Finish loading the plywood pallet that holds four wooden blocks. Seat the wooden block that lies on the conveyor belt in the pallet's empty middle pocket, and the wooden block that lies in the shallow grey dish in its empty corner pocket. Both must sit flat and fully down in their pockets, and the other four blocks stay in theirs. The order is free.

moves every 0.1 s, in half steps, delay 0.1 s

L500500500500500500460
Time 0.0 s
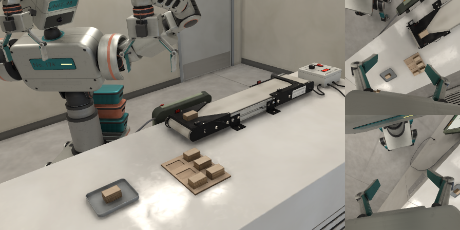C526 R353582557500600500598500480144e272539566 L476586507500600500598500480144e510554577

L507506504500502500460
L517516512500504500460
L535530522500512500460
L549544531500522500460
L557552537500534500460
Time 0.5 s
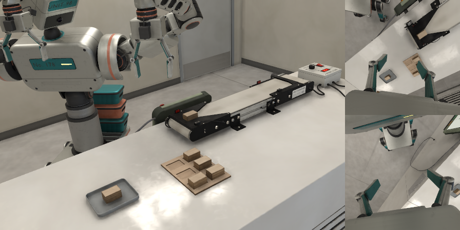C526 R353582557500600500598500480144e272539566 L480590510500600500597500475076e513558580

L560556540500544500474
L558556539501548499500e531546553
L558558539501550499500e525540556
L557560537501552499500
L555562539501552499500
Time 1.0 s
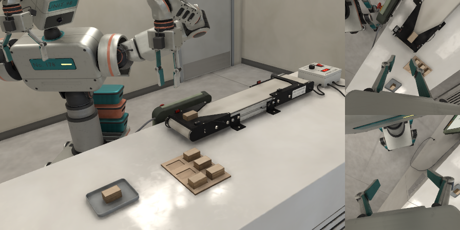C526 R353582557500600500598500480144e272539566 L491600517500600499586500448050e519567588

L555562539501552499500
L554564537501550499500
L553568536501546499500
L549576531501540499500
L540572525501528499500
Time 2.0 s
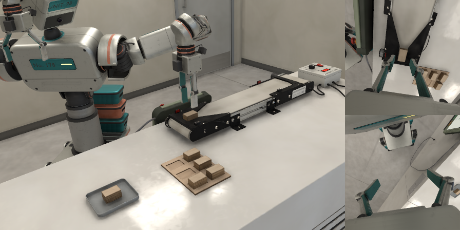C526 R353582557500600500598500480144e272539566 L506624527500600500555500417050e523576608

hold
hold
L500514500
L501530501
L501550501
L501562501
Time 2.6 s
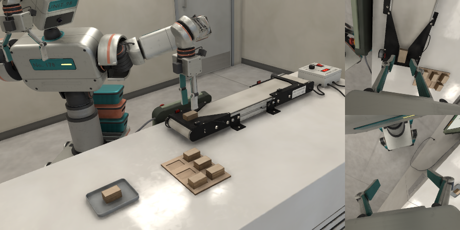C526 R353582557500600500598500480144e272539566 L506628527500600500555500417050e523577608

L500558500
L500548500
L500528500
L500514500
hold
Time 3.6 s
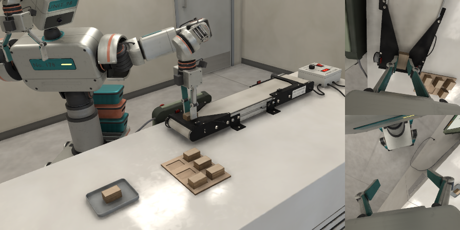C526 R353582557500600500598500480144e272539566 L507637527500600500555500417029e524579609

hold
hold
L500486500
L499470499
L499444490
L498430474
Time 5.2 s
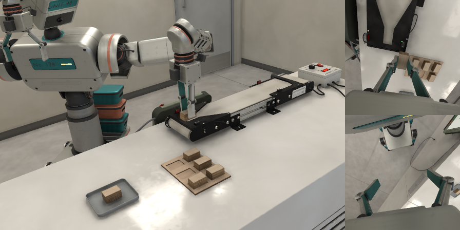C526 R353583557500600500598500480144e272539566 L504624505500600500555500416029e523588581

L498502472
L494500470
L494502467
L495502469
L497502470
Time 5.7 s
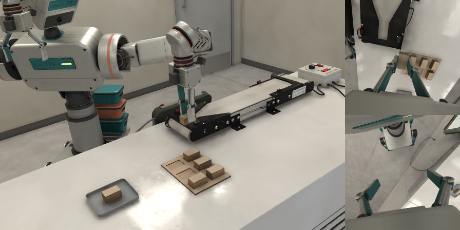C526 R353582557500600500598500480144e272538566 L503625499501600501555500416029e521584577

L495500472e488466487
L497500470e486464485
L494502453e475446471
L493502422e454422445
L488506391
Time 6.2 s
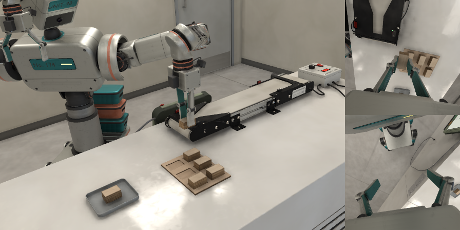C526 R353582557500600500598500480144e272539566 L503625492500600501555500416029e518576573

L484512369
L483528368
L485550379
L489566403
L494578435
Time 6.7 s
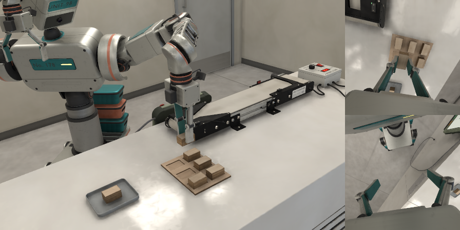C526 R353582557500600500598500480144e272538566 L500630467500600502555501416029e500565548

L497574465
L500560486
L500540497
hold
hold
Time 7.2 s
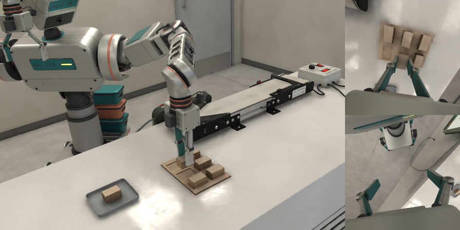C526 R353582557500600500598500480144e272539566 L499642460500600500555500416029e499569544

hold
hold
hold
L499514499
L499526499500502500500
L499536499
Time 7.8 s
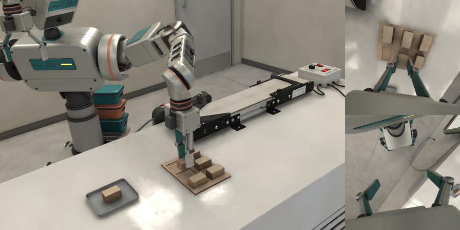C526 R353582557500600500598500480144e272539566 L499644460500600500555500416029e500570544

L499536499
L499528499
L499522499
L500514500
hold
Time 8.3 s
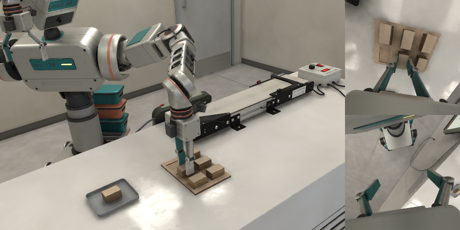C526 R353582557500600500598500480144e272539566 L498650460500600500554500416029e500572544

hold
L500502500500500500515
hold
hold
hold
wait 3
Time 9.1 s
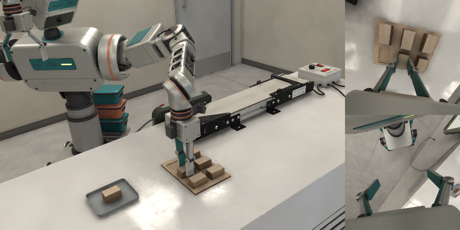C526 R353582557500600500598500480144e272539566 L498651460500600500554500416033e500572544

hold
hold
hold
hold
L500486500
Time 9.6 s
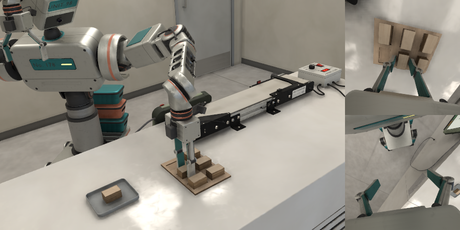C526 R353582557500600500598500480144e272539566 L499651460500600500554500416044e500572544

L499468499500500500506e499492501
L490440495e492480500
L473424489e482472495
L441430475
L411448463
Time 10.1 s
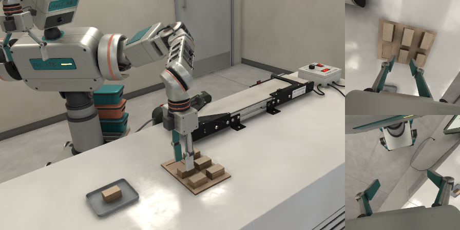C526 R354582557500600500598500480144e272538566 L496641459500600499554499416050e499570544

L385472454
L377488451
L373498449500498500500
L370500449
L371502448
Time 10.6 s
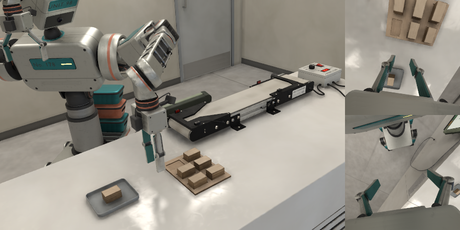C526 R354582557500600500598500480144e272538566 L474636450501600500554500416050e486565535

L373504449e414512444
L381504452
L395504458
L418502468e440524463
L441500475e464532473
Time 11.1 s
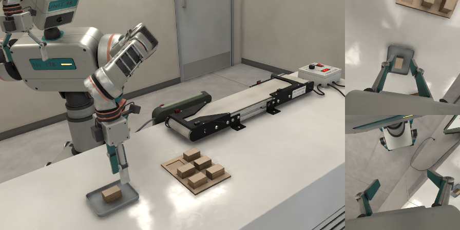C526 R353582557500600500598500480144e272538566 L449637440501600500555500416050e469567523

L467500485e486532483
L485502492
hold
hold
hold
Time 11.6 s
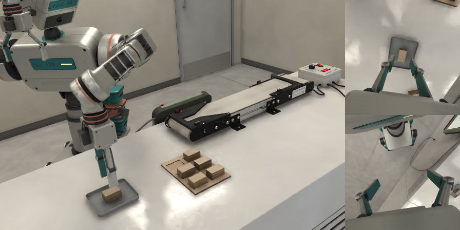C526 R353582557500600500598500480144e272538566 L443637438500600500555500416050e464571520

hold
hold
L501514501
L501530501
L501552501
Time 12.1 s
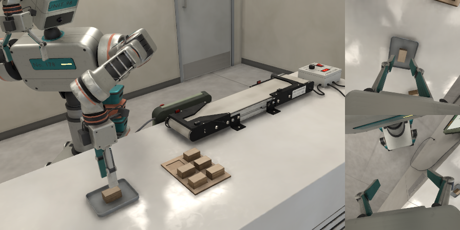C526 R353582557500600500598500480144e272538566 L443638438500600500555500416050e464572520

L501562501
L500560500
L499548501
L500530500
hold
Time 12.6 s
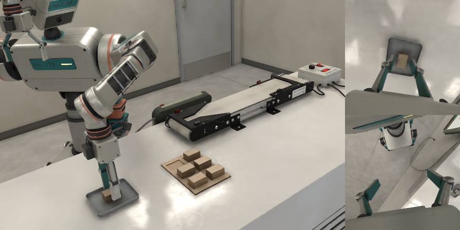C526 R353582557500600500598500480144e272539566 L443649438500600500555500416050e466576519

hold
L500502500500500500460
L500500500500500500460
L500500500500500500460
L500500500500500500461
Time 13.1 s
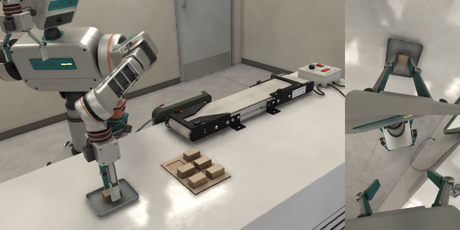C526 R353582557500600500598500480144e272538566 L443650438500600500555500416029e466577519

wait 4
L500484500
L501464501
L511436509
L526418522
L558426544e565460543
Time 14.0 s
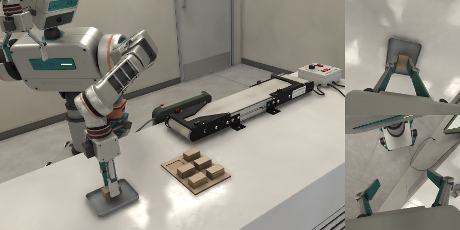C526 R353582557500600500598500480144e272538566 L444644439500600499555499416029e468572521

L588446565e598466564
L609474581e618478576
L617488587e619488580
L619496591e613502586
L619498591
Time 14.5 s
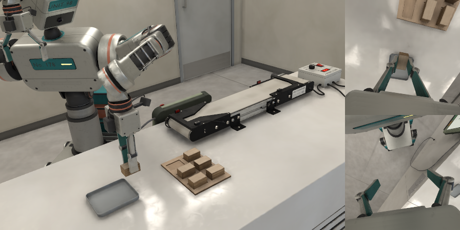C526 R353582557500600500598500480144e272539566 L460635450500600499555499416029e485568532

L619502591
L616508589
L599522577
L580536562
L550546538
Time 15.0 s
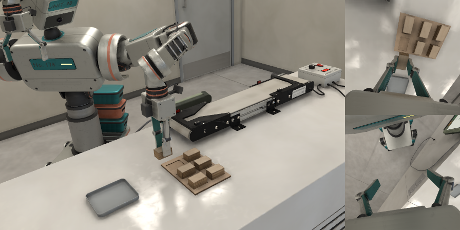C526 R353582557500600500598500480144e272539566 L484636468500600499555499416029e505571551

L525542518
L508528506
L501514501
hold
hold
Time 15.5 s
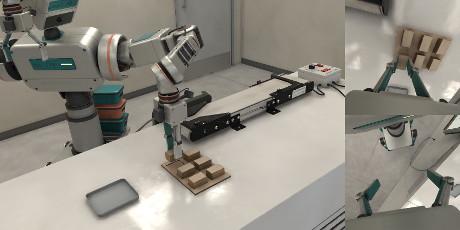C526 R353582557500600500598500480144e272539566 L490643473500600500555500416029e510575555

hold
L500500500
L500506500500502500500
L501518499
L501530499
L501536499500502500500
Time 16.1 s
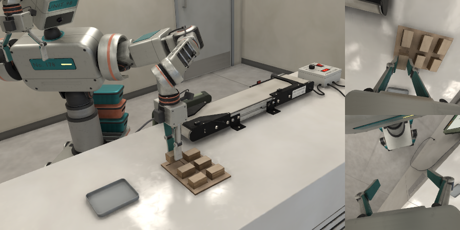C526 R353582557500600500598500480144e272539566 L490645473500600500554500416029e510576555

L500534500
L500528500
L500520500
hold
hold
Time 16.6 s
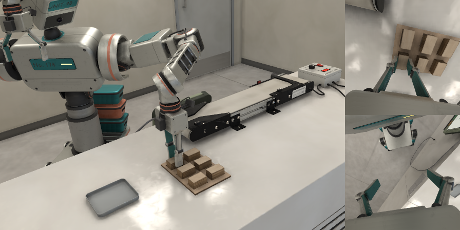C526 R353582557500600500598500480144e272539566 L490650473500600500553500415029e510578555

hold
hold
L500504500501500501515
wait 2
L500502500500500500500
hold
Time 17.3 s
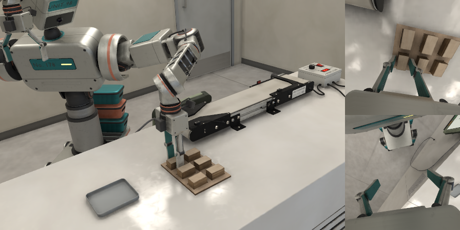C526 R353583557500600500598500480144e272539566 L490651473500600500553500415044e510578555

hold
hold
hold
L500488500
L500472500e500494503
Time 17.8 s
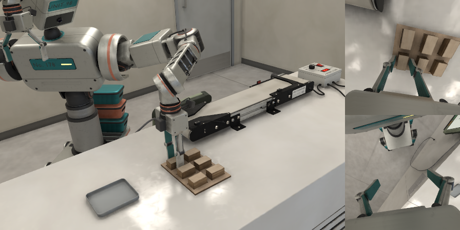C526 R353582557500600500598500480144e272539566 L490651473500600500553500415044e510578555

L500448500e500490506
L500428500500500500536
L500406500
L500394500
L500394500
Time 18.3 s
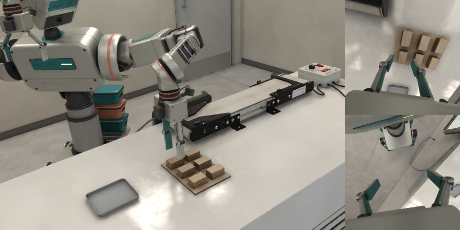C526 R354582557500600500598500480144e272539566 L490638473500600500553500415073e510575556

L500406500
L500428500
L500450500
L500470500
hold
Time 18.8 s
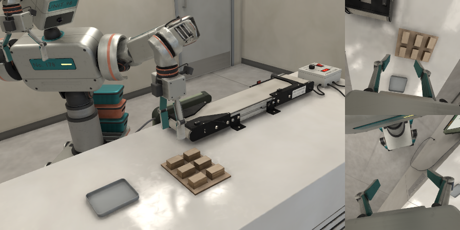C526 R353582557500600500598500480144e272539566 L491622473500600500554500416080e507567556

hold
hold
hold
hold
hold
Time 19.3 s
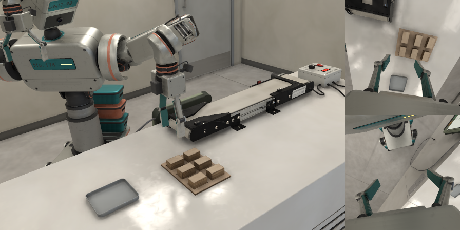C526 R353582557500600500598500480144e272539566 L490621473500600500553500415080e506566556

hold
hold
hold
hold
hold
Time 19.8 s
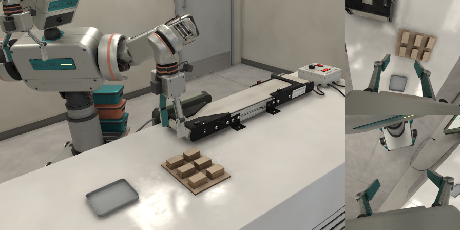C526 R353582557500600500598500480144e272539566 L490621473500600500553500415080e506566556

done
